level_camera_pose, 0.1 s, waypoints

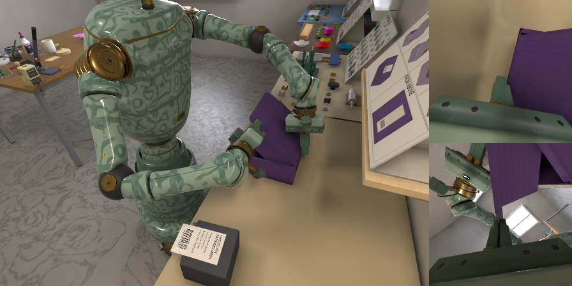R 99 431 611, 44 0 90, -51 82 25, 2. L 266 549 617, 9 96 -28, -88 20 42, 0. Base. Camera 1360, -4 63 78, 100 7 0
R525608403544500590449582525002 L567637404509596472412520542000 B500500500

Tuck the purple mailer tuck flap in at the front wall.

R524611403544500590478597510000 L567638404509596472411521542000
